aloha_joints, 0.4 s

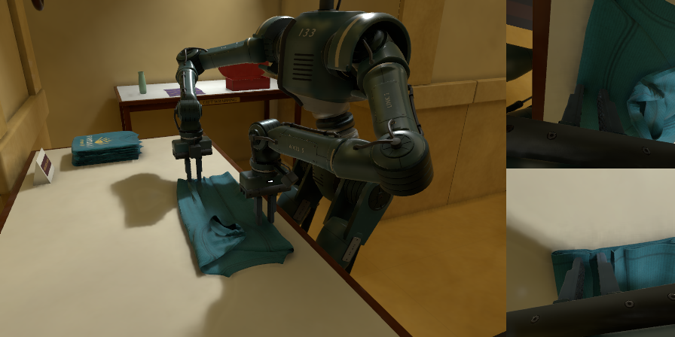R joints 78 41 -108 113 71 -71 -12, 373 -152 22, 0 -1 -100, -100 2 0, 19. L joints 43 55 -73 131 55 -89 -19, 293 188 32, 0 -1 -100, 100 -2 0, 20. Torso joints 418. Base. Camera 623 878 465, -37 -85 -37, -92 40 -1
[0.747, 0.956, -1.283, 2.288, 0.965, -1.550, -0.330, 0.18, 1.366, 0.714, -1.885, 1.967, 1.238, -1.239, -0.212, 0.18, 0.418, 0.000, 0.000, 0.000]

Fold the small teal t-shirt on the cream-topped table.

[0.747, 0.955, -1.282, 2.288, 0.965, -1.550, -0.329, 0.18, 1.367, 0.712, -1.883, 1.960, 1.244, -1.240, -0.220, 0.18, 0.418, 0.000, 0.000, 0.000]
